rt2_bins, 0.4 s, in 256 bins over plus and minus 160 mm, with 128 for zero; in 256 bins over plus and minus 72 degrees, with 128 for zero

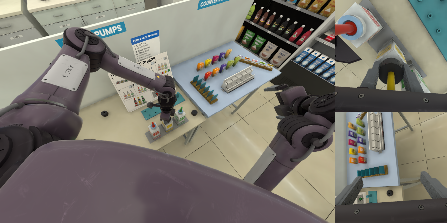R 494 -290 1191, 64 0 -77, -58 -65 -49, 110. L 432 129 914, 0 0 -100, 99 10 0, 41. Base. Camera 120 21 1579, 47 16 -87, 31 -95 0

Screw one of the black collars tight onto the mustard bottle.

0 128 128 128 128 128 128 0 128 128 128 128 128 128 115 128 128 128
